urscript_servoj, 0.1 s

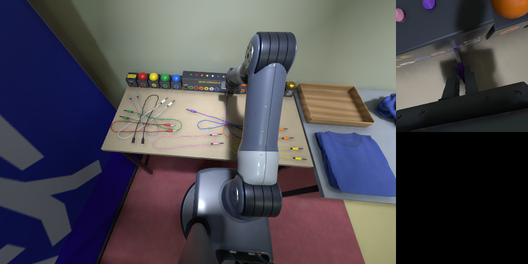R joints -4 57 77 -2 26 6, 648 33 39, 34 1 -94, -1 -100 -1, 12. Torso joints 498. Base. Head 5 62. Camera 6 159 729, 47 4 -88, 9 -100 0
servoj([-0.0613, 0.9897, 1.3394, -0.0337, 0.4603, 0.1022])
rq_move(227)
set_torso([0.498])
set_base([0.000, 0.000, 0.0000])
set_head([0.0871, 1.0799])

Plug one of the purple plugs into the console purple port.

servoj([-0.0609, 1.0130, 1.2920, -0.0328, 0.4766, 0.1006])
rq_move(254)
set_base([0.000, 0.000, -0.0001])
